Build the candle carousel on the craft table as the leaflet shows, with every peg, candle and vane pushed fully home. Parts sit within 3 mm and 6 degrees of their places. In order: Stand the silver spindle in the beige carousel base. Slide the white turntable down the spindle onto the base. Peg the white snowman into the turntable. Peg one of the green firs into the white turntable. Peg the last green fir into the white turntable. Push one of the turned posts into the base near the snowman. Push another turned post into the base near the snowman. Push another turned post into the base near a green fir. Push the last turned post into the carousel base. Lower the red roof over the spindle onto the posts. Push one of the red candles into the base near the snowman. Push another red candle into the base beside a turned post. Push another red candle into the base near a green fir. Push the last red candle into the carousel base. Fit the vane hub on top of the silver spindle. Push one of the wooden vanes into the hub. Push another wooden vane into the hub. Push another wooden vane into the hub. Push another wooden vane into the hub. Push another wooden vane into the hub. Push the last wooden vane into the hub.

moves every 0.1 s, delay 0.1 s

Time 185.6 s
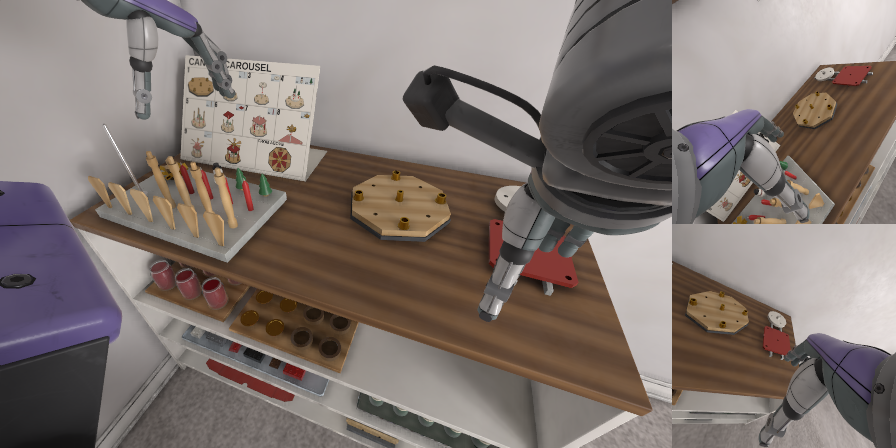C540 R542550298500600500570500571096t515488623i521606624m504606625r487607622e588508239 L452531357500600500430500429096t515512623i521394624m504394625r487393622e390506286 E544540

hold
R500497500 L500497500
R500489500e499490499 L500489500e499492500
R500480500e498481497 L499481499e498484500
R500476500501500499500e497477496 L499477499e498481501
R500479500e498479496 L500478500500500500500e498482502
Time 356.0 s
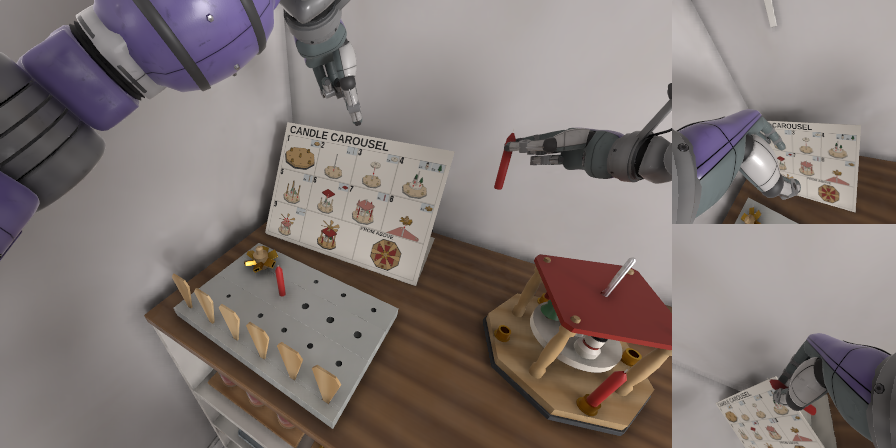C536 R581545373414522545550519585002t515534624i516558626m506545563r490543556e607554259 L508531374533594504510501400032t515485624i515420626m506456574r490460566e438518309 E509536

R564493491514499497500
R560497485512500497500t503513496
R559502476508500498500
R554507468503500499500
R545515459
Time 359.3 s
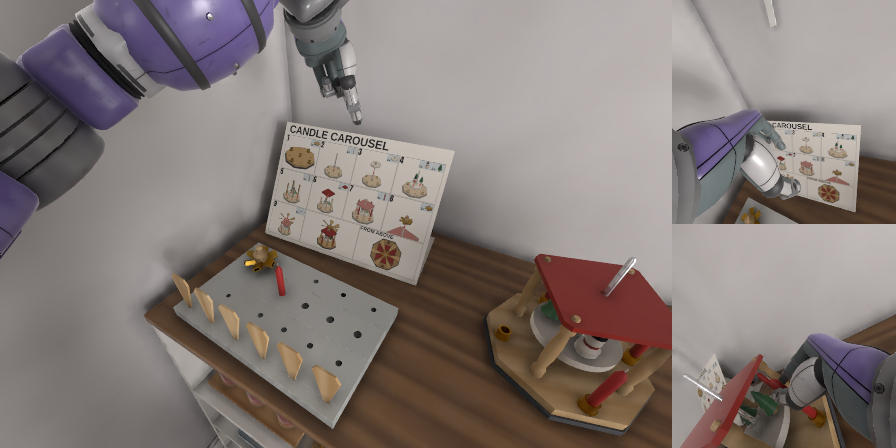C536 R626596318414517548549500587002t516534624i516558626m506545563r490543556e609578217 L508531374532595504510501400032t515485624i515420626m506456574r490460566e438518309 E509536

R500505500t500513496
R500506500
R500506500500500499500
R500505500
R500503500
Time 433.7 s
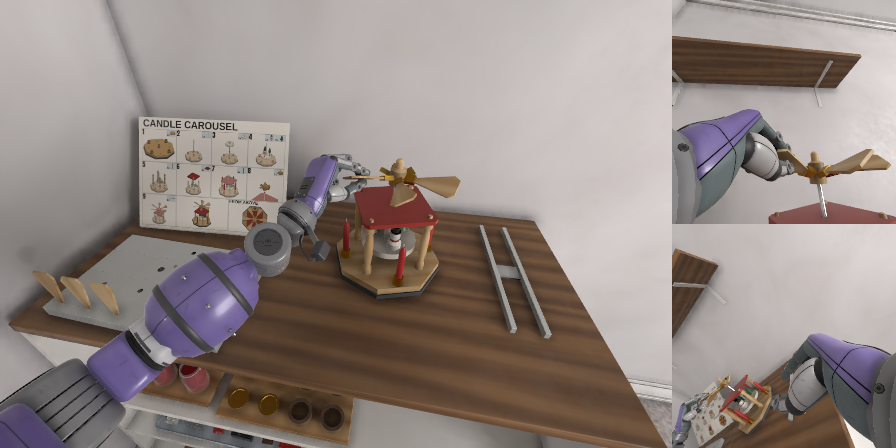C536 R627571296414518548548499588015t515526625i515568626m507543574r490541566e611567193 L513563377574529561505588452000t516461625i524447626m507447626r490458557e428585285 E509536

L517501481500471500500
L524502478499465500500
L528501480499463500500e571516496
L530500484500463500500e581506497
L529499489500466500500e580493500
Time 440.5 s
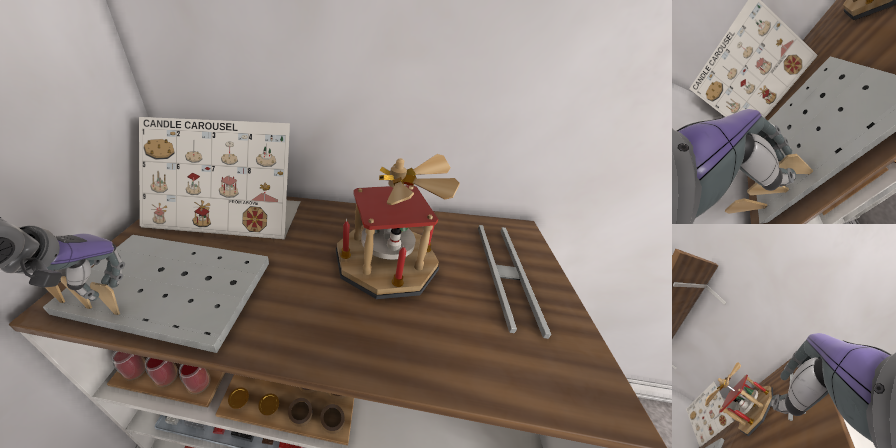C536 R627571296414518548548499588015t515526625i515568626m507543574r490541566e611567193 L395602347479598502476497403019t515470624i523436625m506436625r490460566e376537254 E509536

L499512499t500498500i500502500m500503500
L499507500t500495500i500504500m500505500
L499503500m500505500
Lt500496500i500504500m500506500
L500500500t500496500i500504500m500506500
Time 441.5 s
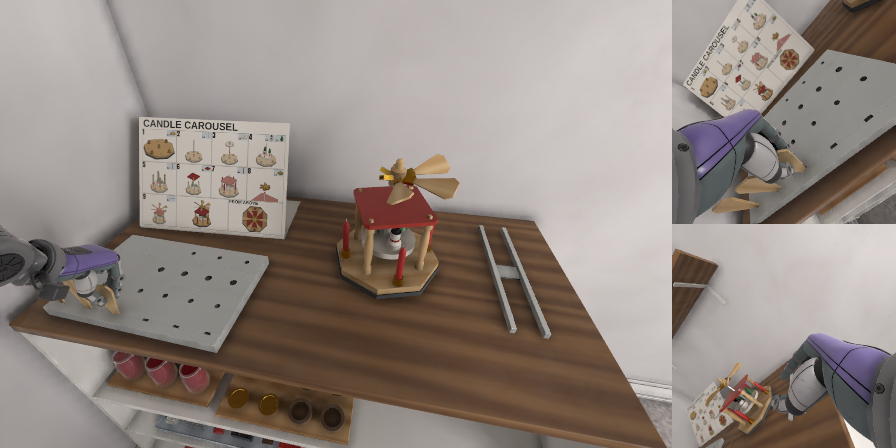C536 R627571296414518548548499588015t515526625i515568626m507543574r490541566e611567193 L394607347479598502476497403002t515463625i524446626m507447626r490460566e376539254 E509536

Lt501490497i499501499m499504498r500500497
L500499500
L500492500i499503498m499505498r500500497
L501484501501501500500m500505498r500500497
L505479502502502501500r500500497
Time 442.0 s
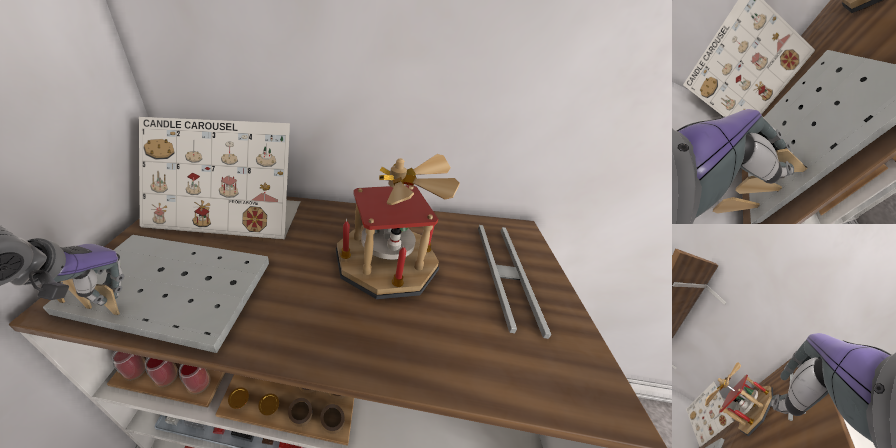C536 R627571296414518548548499588015t515526625i515568626m507543574r490541566e611567193 L394606347479598502476497403000t515462624i523446625m506448625r490460563e376538254 E509536

L512477504504503502500r500500497
L526477509509507505500
L540478513514513507500r500499498
L550478515517518507500
L555477517518523507500
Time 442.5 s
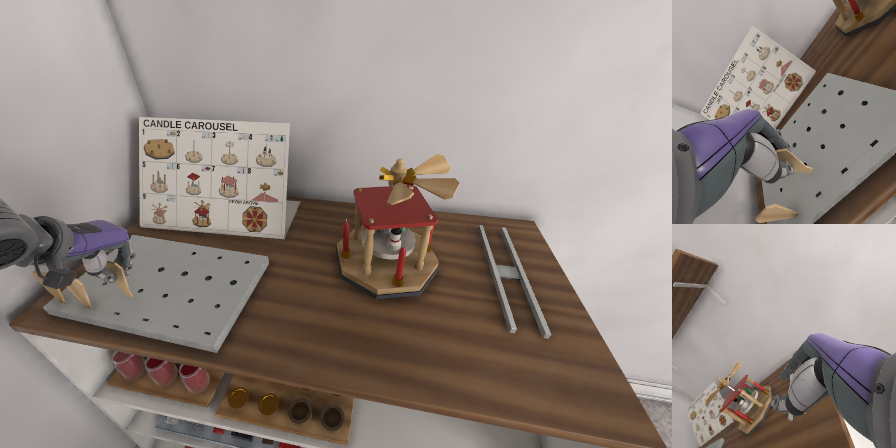C536 R627571296414518548548499588015t515526625i515568626m507543574r490541566e611567193 L405594351474595518465508407000t515462624i523446625m506448626r490460559e376537254 E509536

L555478517516525505500r500499499
L556478517514526501500
L555479516511525495500
L555479516508525491500
L554480517504522485500
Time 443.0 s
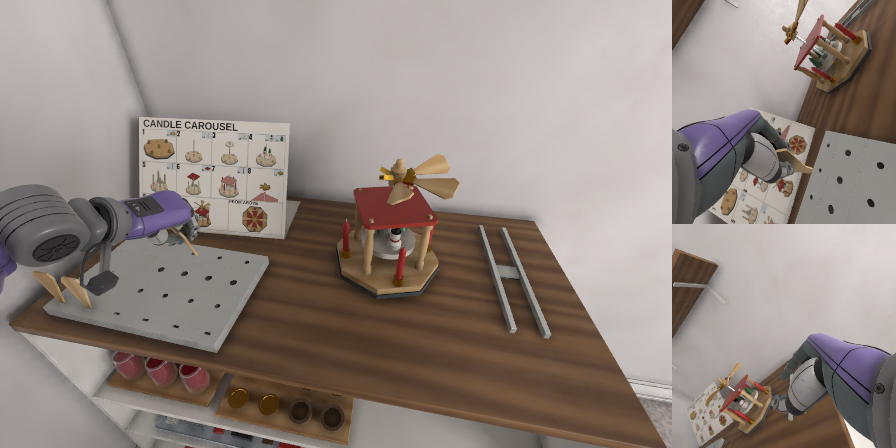C536 R627571296414518548548499588015t515526625i515568626m507543574r490541566e611567193 L435582361487584553429529436000t515462624i523446625m506448626r490458557e380549260 E509536

L554480517501519479500
L554481517499514472500
L554482516497510467500
L554484515496505464500
L555485514496501462500
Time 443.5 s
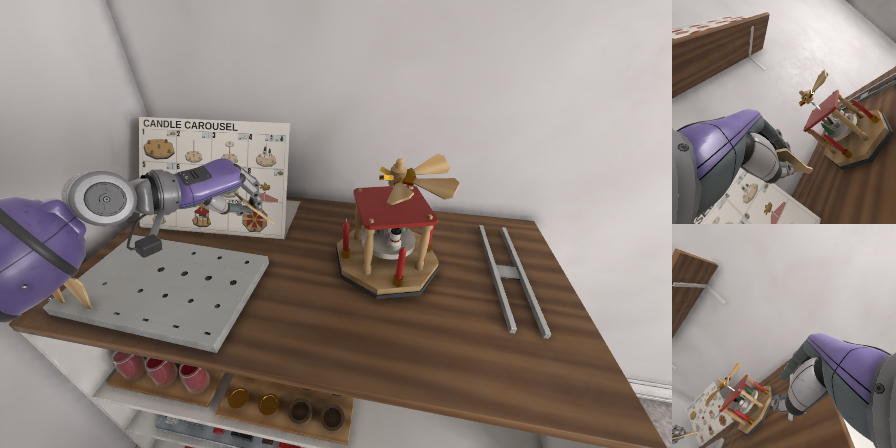C536 R627571296414518548548499588015t515526625i515568626m507543574r490541566e611567193 L466571369537577551432560459000t515462624i523446625m506448626r490458557e393562274 E509536

L556487512496497461500e543539512
L555489511496494464500
L548491508496493470500
L542494506497494477500
L529497504498496486500
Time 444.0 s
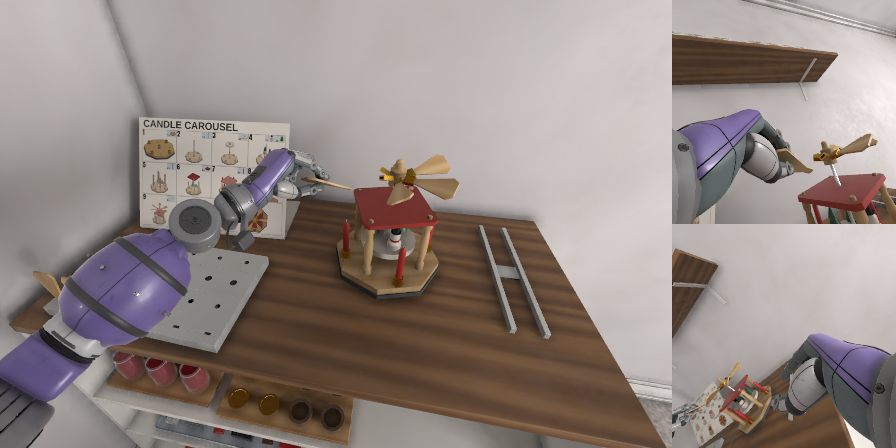C536 R627572296414518548548499588015t515526625i515568626m507543574r490541566e611567193 L497563375576543549484585451000t515462624i523446625m506448626r490458557e415581281 E509536

L520500504499498493500
L511502503500499497500
L507502503e507502503
L504502502e499498503
Le498498502
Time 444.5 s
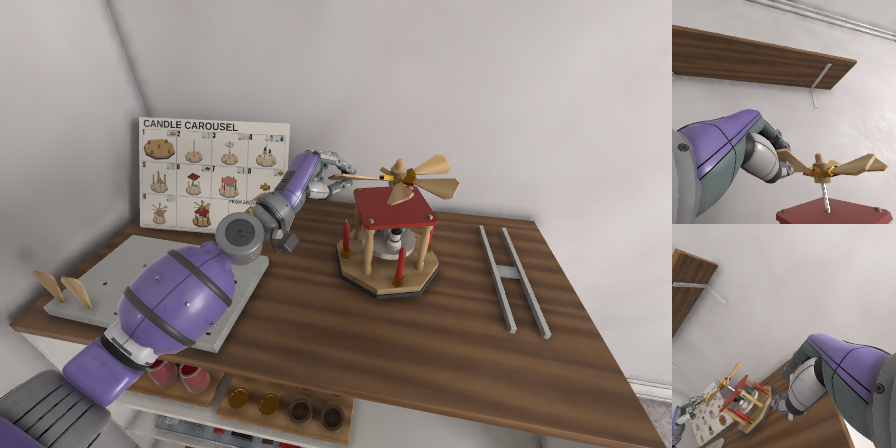C536 R627571296414518548548499588015t515526625i515568626m507543574r490541566e611567193 L507562377579533551498586448000t515462624i523446625m506448626r490458557e424585283 E509536

Le500500500
Le499500499
Le500500499
Le500500499
Le500500500
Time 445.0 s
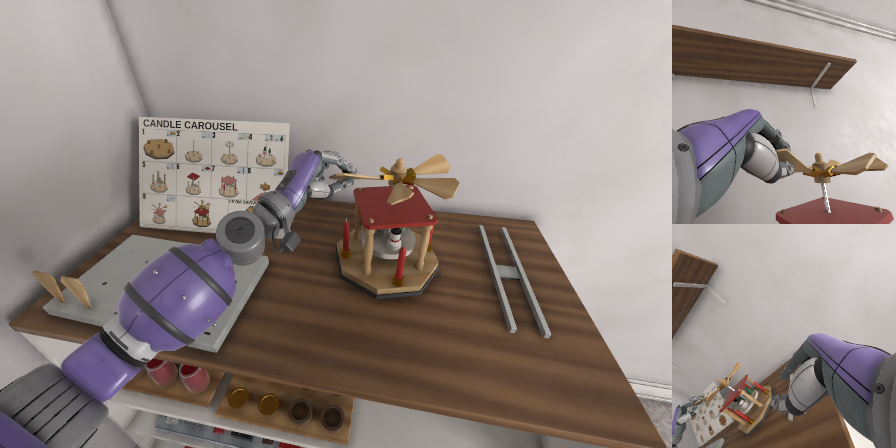C536 R627571296414518548548499588015t515526625i515568626m507543574r490541566e611567193 L507562377579533551498586449000t515462624i523446625m506448626r490458557e424584284 E509536

Le499500500
Le499500500
Le500500500
Le500500500
hold
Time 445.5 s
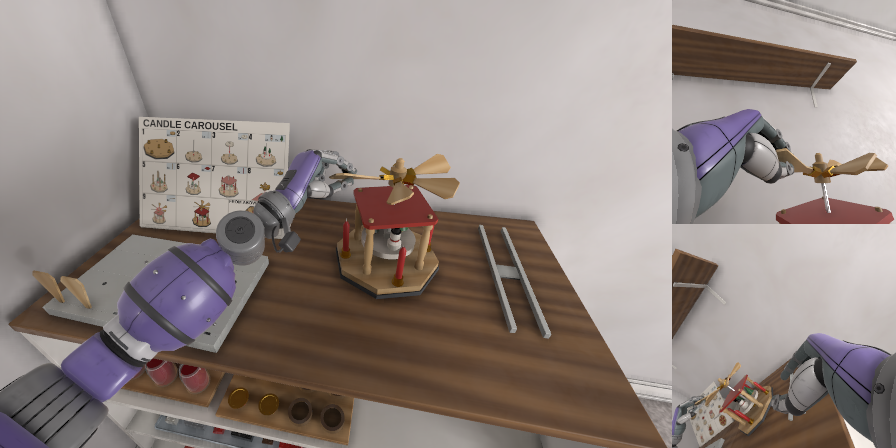C536 R627571296414518548548499588015t515526625i515568626m507543574r490541566e611567193 L507562377579533551498586449000t515462624i523446625m506448626r490458557e424584284 E509536

hold
L500498499503500502500t499492497i500503499
L498498498506499504500
L499499499507499504500
L500500500505499503500
hold
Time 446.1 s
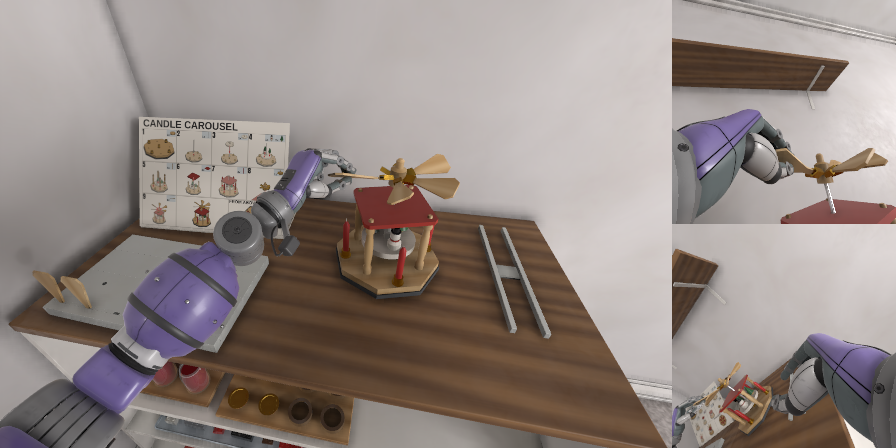C536 R627571296414518548548499588015t515526625i515568626m507543574r490541566e611567193 L507561377577532555494589455000t515462624i524446625m506448626r490458557e428588281 E509536

L500500500501500500500
hold
hold
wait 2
L502500500500499499500
L503500501501499498500
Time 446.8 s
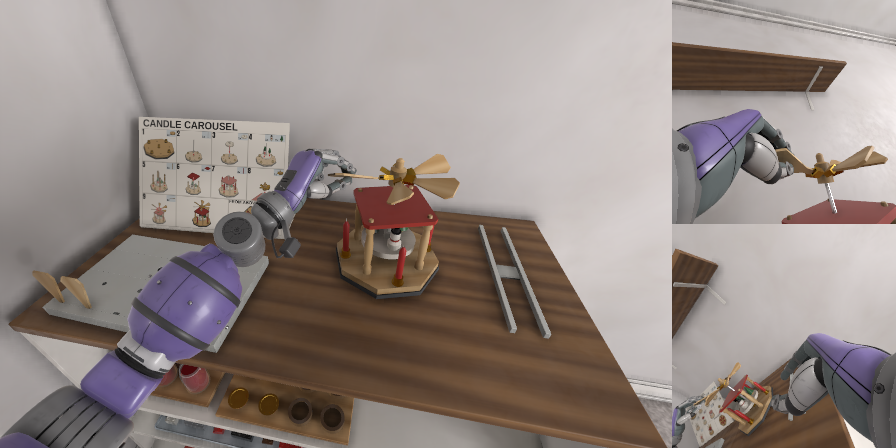C536 R627571296414518548548499588015t515526625i515568626m507543574r490541566e611567193 L507561377577532555494590457000t515462624i524446625m506448626r490458557e431589281 E509536

L504501501
L505502502t501492498
L504501502
L503501501
L503501501
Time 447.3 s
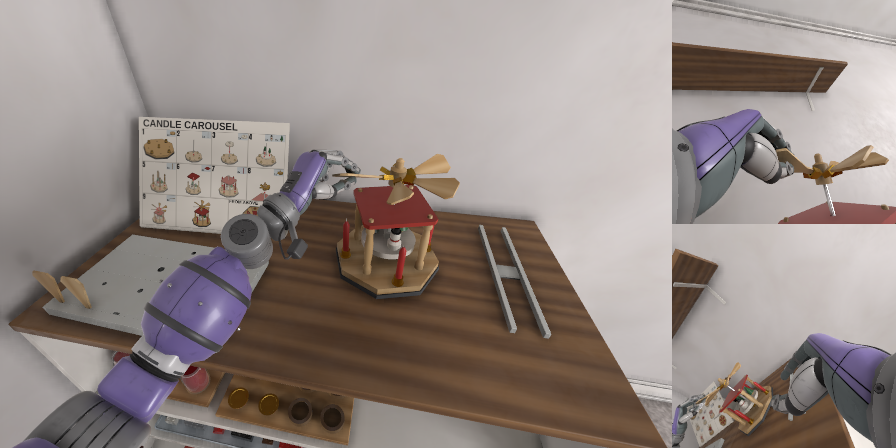C536 R627571296414518548548499588015t515526625i515568626m507543574r490541566e611567193 L509562377577530556496590457000t515462624i524446625m506448626r490458557e435591280 E509536

L503501501
L503501502
L504501502
L505501502
L506501502
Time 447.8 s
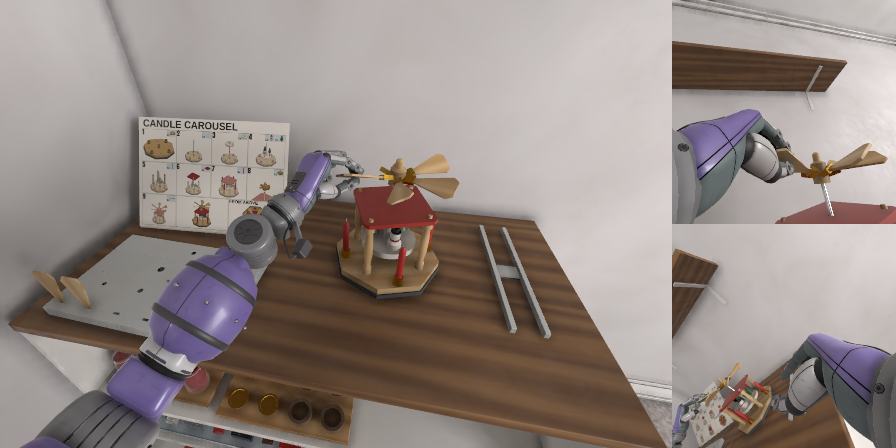C536 R627571296414518548548499588015t515526625i515568626m507543574r490541566e611567193 L510562378577530556496590457000t515462624i524446625m506448626r490458557e437592280 E509536

L505501502
L505501502500499500500
L504501502
L503501502
L502501501
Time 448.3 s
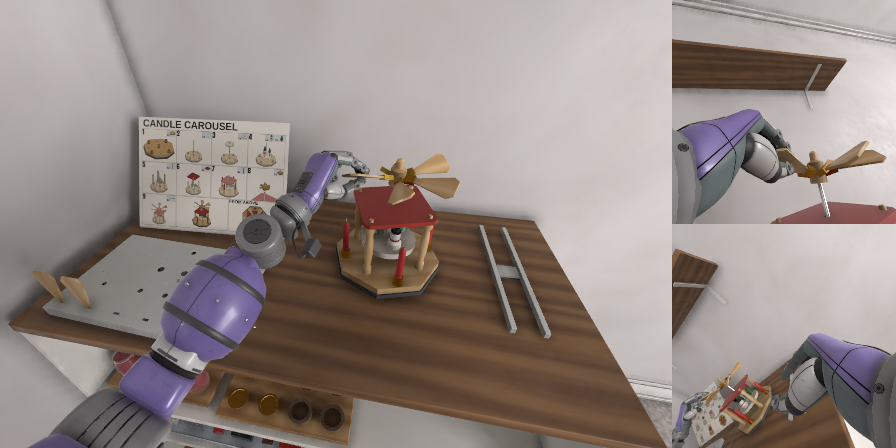C536 R627571296414518548548499588015t515526625i515568626m507543574r490541566e611567193 L513563379577530557496590457000t515462624i524446625m506448626r490458557e440592281 E509536

hold
L500500500
hold
L501499500
L503498497500495500500
L507496491501491500500
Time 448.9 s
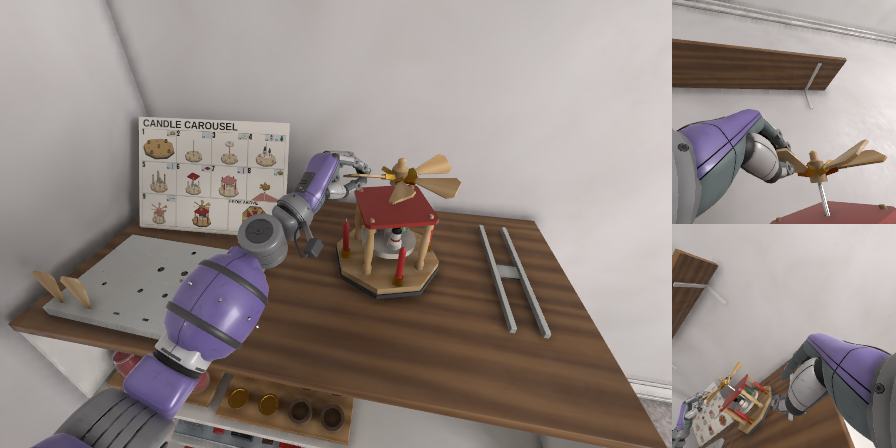C536 R627571296414518548548499588015t515526625i515568626m507543574r490541566e611567193 L514563379576530558497590457000t515462624i524446625m506448626r490458557e438590282 E509536

L507498487501485499500e455464521
L510504484499475499500e487481513
L518505479499467500500
L527504478499463501500
L529502482499462501500e577516499
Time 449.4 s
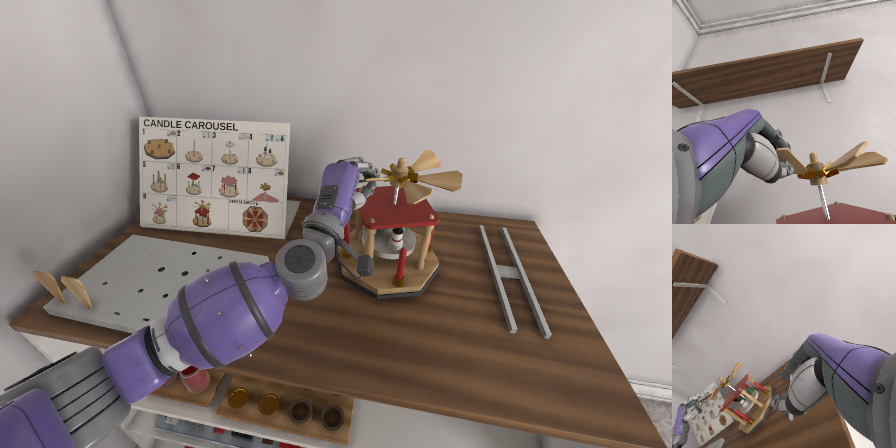C536 R627571296414518548548499588015t515526625i515568626m507543574r490541566e611567193 L519563372546529584515590460000t515462624i524446625m507448626r490458557e439586287 E509536

L531500486499462500500e586504499
L529499489499466500500e581490501
L524499492500474500500e563482504
L515499496500483500500e539482505
L506499499
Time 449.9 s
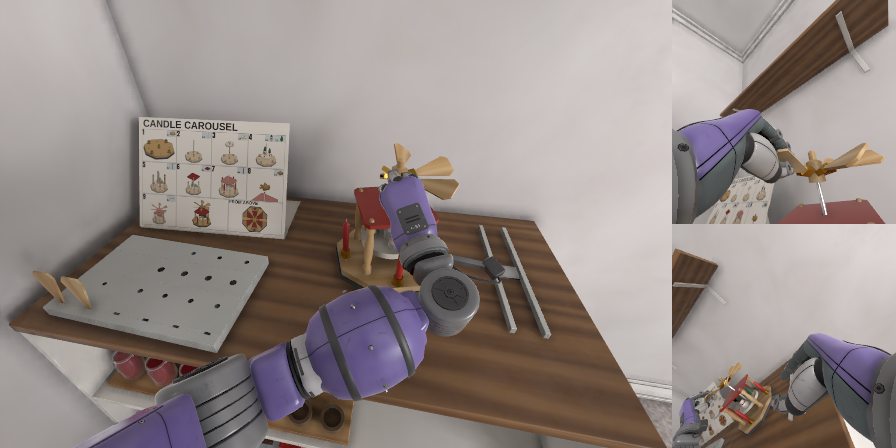C536 R627571296414518548548499588015t515526625i515568626m507543574r490541566e611567193 L530563366496530595534590473000t515462624i524446625m507448626r490458557e470584287 E509536

hold
hold
hold
hold
hold
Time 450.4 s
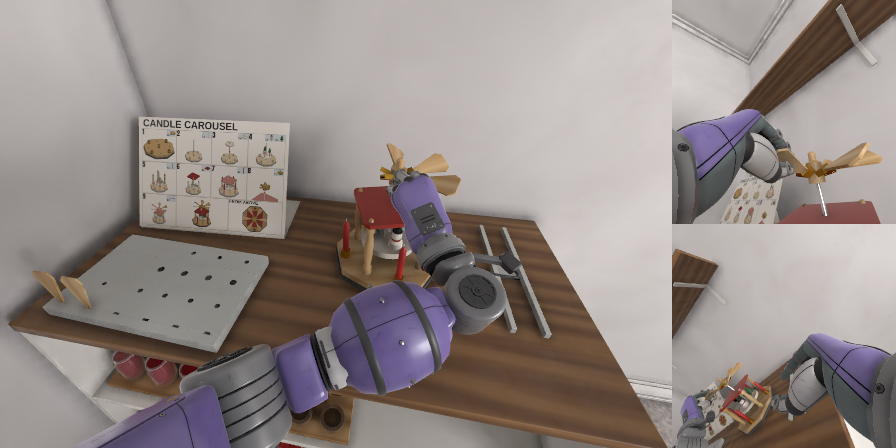C536 R627571296414518548548499588015t515526625i515568626m507543574r490541566e611567193 L532563366490530595536590475000t515462624i524446625m506448626r490458557e475581288 E509536

Lt500494498i499502499m500504498
L500500500500499499500t500498500i500501500m500501500e500496503
Lt500501500i500499500m500499500
Lt500501500i500499500m500498500
Lt500502500i500498500m500498500
Lt500502500i500497500m500497500
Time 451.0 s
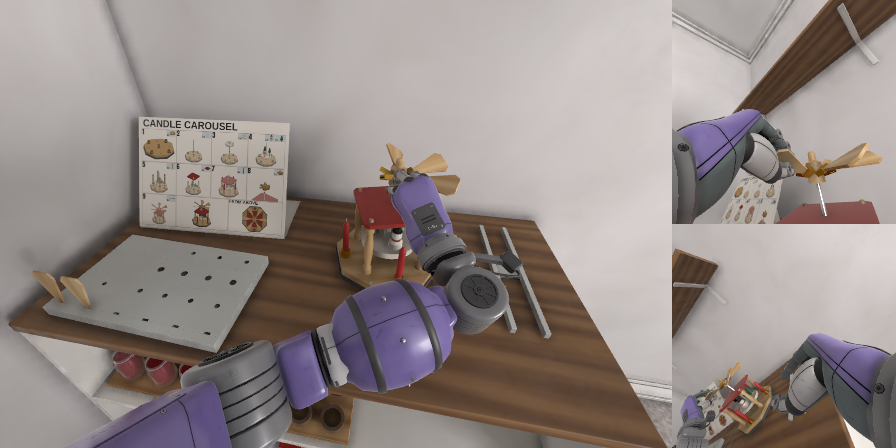C536 R627571296414518548548499588015t515526625i515568626m507543574r490541566e611567193 L532563366489530595536590475003t515464625i524445625m507446626r490458557e475580289 E509536

Lt500506500i500493500m500492500r500501502
Lt500510499i500488500m500487499r500501505
Lm500489499r500501506
Lt500505500r500501505
Lr500501503
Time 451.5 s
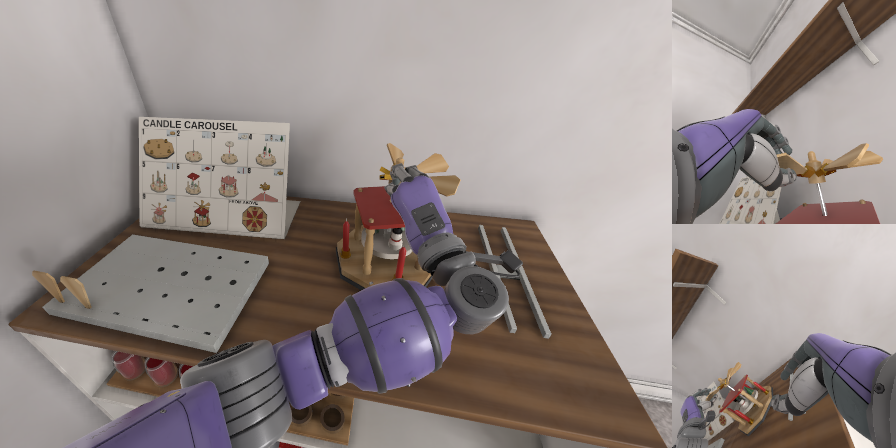C536 R627571296414518548548499588015t515526625i515568626m507543574r490541566e611567193 L532563366489530595536590475024t515473624i524434625m507434625r490459562e475580289 E509536

L504498500r500500502
L511494500e507489506
L517488500r500500501e511480511
L520482499e515475511
L511477493e504479512
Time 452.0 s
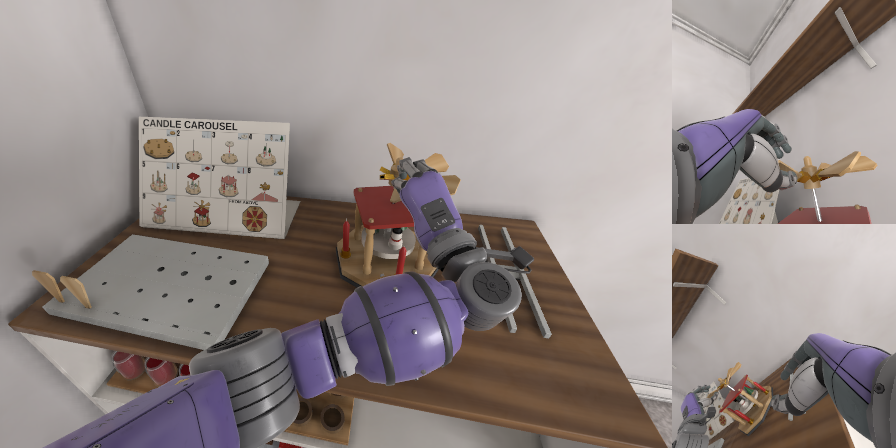C536 R627571296414518548548499588015t515526625i515568626m507543574r490541566e611567193 L535560366489530595536590476028t515475625i524432625m507432625r490460566e478576291 E509536

L490474483e484494511
L468477476500502501500e460508510
L451486475501506503500e439515507
L442497477503512505500t500496500i500504500m500504500e419515502
L439506480505518508500t500495499i500501500m499501500e401509495
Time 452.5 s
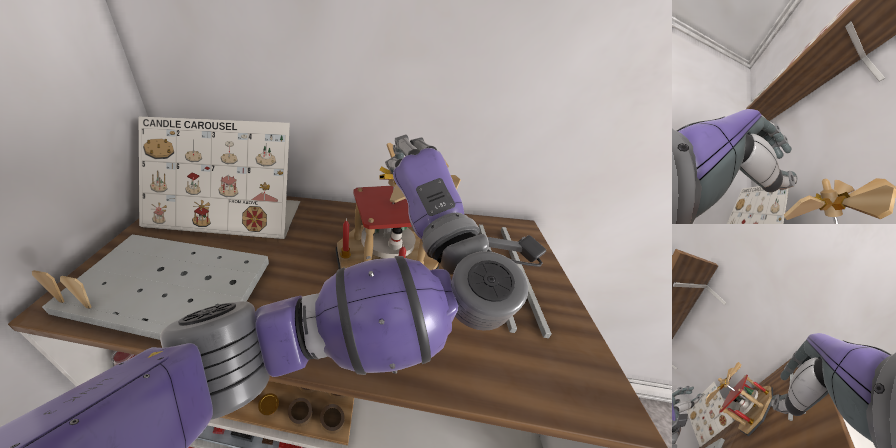C536 R627571296414518548548499588015t515526625i515568626m507543574r490541566e611567193 L527549357493530595534591474028t515475625i524432625m507432625r490460566e465574297 E509536

L439512482506523511500t500497500i500501500m500501500e389499483
L438516484506526513500t500499500e386495463
L439518486505528514500i500501500m500501500e390487444
L441521487504529516500t500498499e400467438
L443522488503529519500t501493498i499503499m500503499r500500498
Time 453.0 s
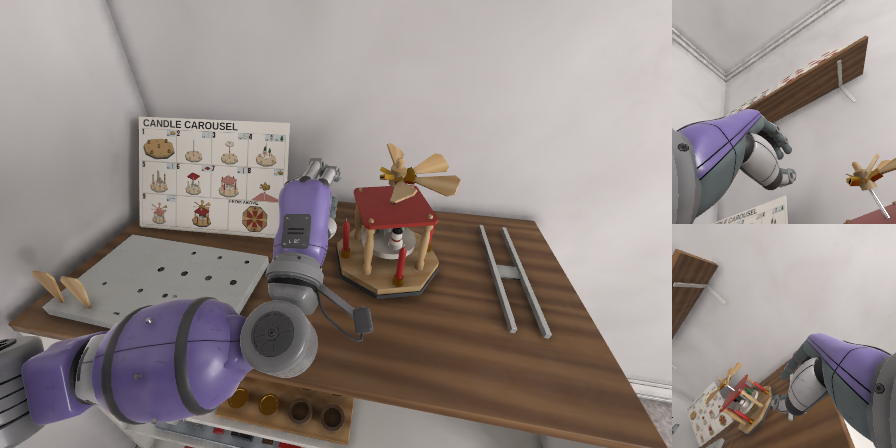C536 R627571296414518548548499588015t515526625i515568626m507543574r490541566e611567193 L493556348532523592500597476022t515471624i524434625m506434625r490460566e399569277 E509536

L446524491501527521500t501500500i499500500m500499500r499500500
L450525493498523522500t500498500i500501500m500501500r500500499
L452525495496519523500t500497500i500502500m500502500r500500497
L456523497495514523500t500495499
L456524498494510524500t500504501i500500501m500500501r500500502
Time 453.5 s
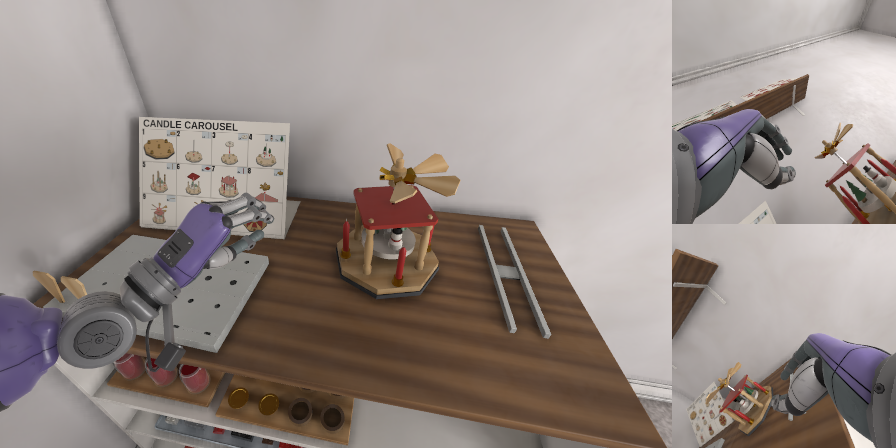C536 R627571296414518548548499588015t515526625i515568626m507543574r490541566e611567193 L470567343555538574459590484016t515467624i523436625m506436625r490460564e379546260 E509536

L455525498492506526500m500499501
L455526498491501527500
L456527498490495526500
L459525499489491524500
L466520500490488519500
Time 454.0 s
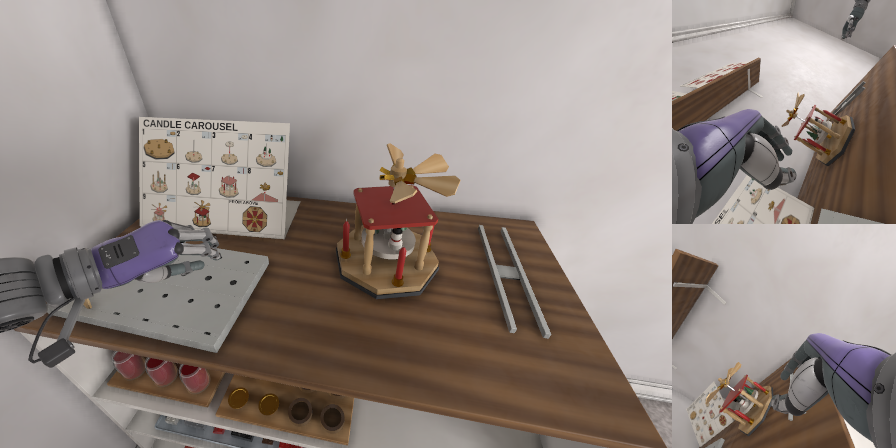C536 R627571296414518548548499588015t515526625i515568626m507543574r490541566e611567193 L446582342534570563422559477019t515470625i523436626m506436625r490460566e375532250 E509536

L473516501492487514500
L477514500493487511500
L477515501493487510500
L471518502491481511500e504481510
L461524504488473512500e505485514
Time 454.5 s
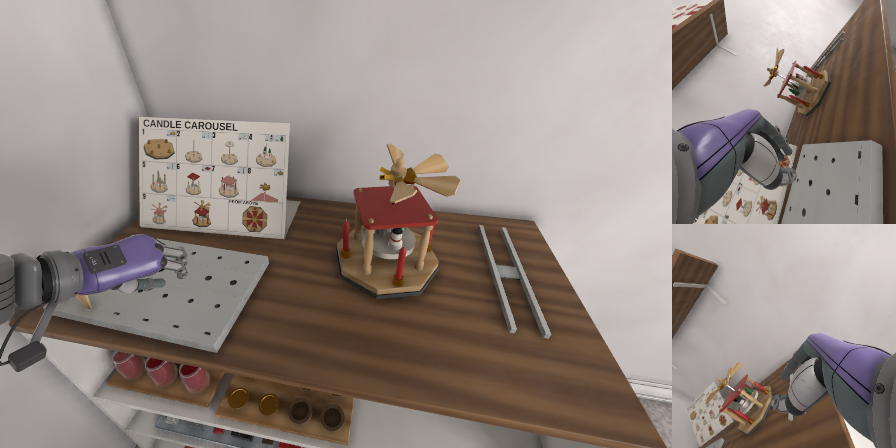C536 R627571296414518548548499588015t515526625i515568626m507543574r490541566e611567193 L427593343496584554420530448020t515470625i523436626m506436625r490460566e375522251 E509536

L454527506486469511500e505493517
L451526508487467508500e505503519
L450521509488468505500e506502520
L452516509490471502500e509495523
L462509509493479501500e509492520
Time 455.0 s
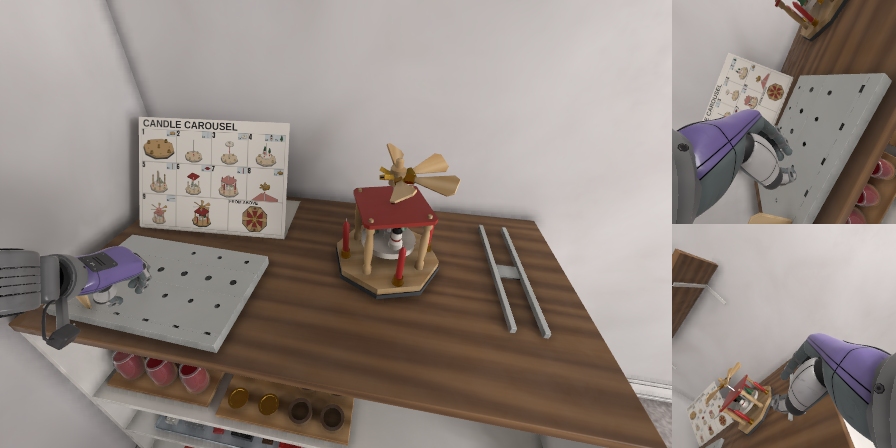C536 R627571296414518548548499588015t515526625i515568626m507543574r490541566e611567193 L401605346461590520459503409020t515470625i523436626m506436625r490460566e379519262 E509536

L473504507496487500500e507491513
L482501505498493500500e504495507
L488500503e502497503
L494500501e500500500
hold
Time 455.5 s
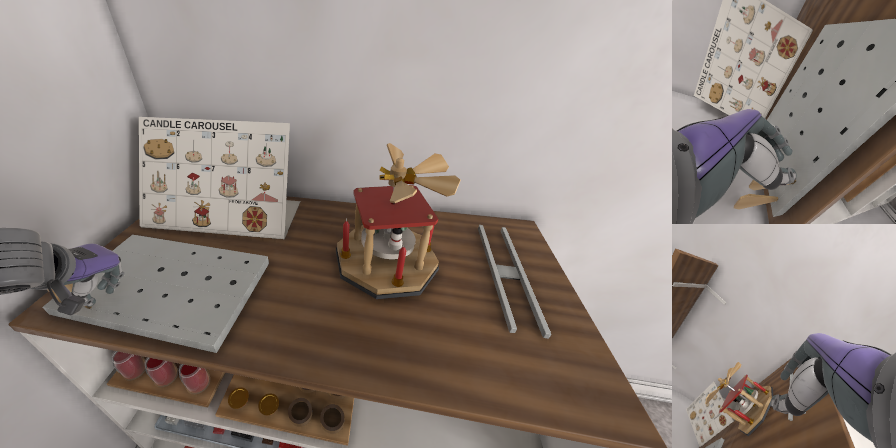C536 R627571296414518548548499588015t515526625i515568626m507543574r490541566e611567193 L389607348459591508476497403020t515470625i523436626m506436625r490460566e382517266 E509536

L499500500
hold
hold
L492500501
L484500503499500501500
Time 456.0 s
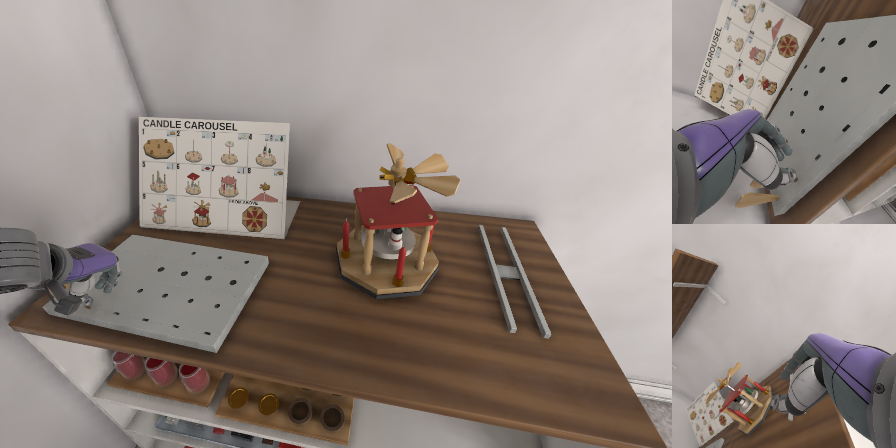C536 R627571296414518548548499588015t515526625i515568626m507543574r490541566e611567193 L389607349459591508476497403020t515470625i523436626m506436625r490460566e381517265 E509536

L481500504
L483500504
L485500503
L489499502t500496500i500505500m500503500
L493500501t500494500i500507500m500505500
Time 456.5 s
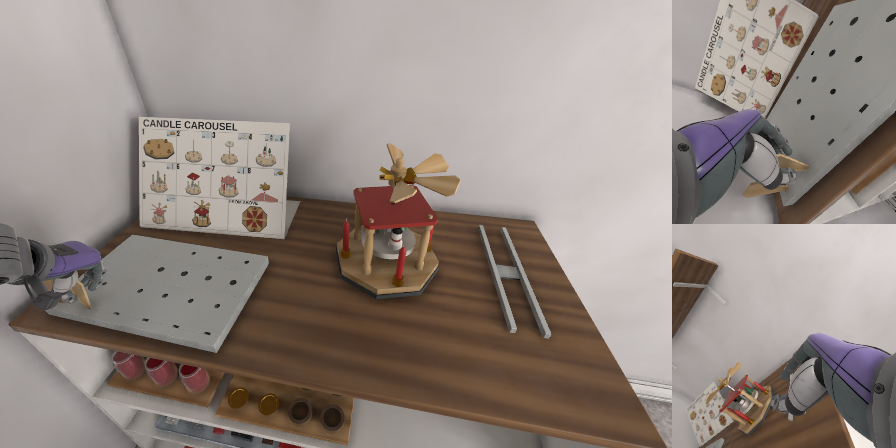C536 R627571296414518548548499588015t515526625i515568626m507543574r490541566e611567193 L380607351458590507476496403019t515470625i523436626m506436625r490460566e382515267 E509536

L497500501i500507500m500505500
Lt500495500i500507499m500506500
Lt500495500i500507500m500506500
Lt499495500i500506500m500506500
Lt499498500i500503500m500506500
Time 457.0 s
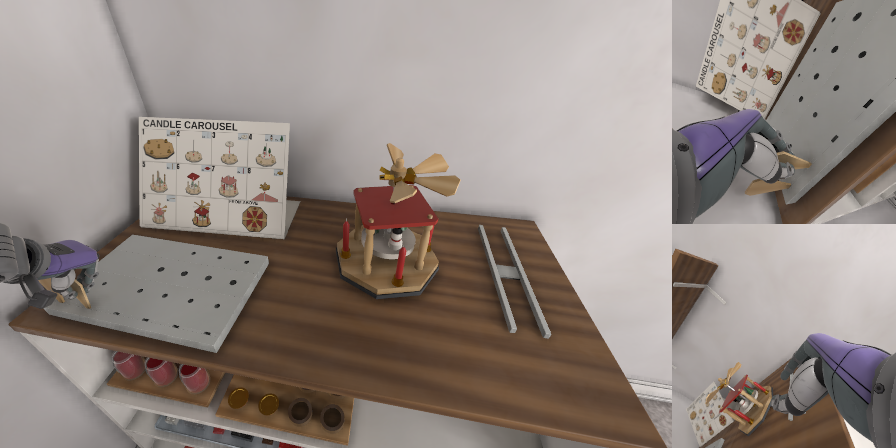C536 R627571296414518548548499588015t515526625i515568626m507543574r490541566e611567193 L378607351458590507476496403002t515463625i524447627m507445626r490460566e383515267 E509536

Lt500495498i499504498m500502499r500500499
Lt501491497i499504498m499502498r500500497
Lm499501498
Lt501489497i499506498m500504498r500500497
L500499500t501490497r500500497
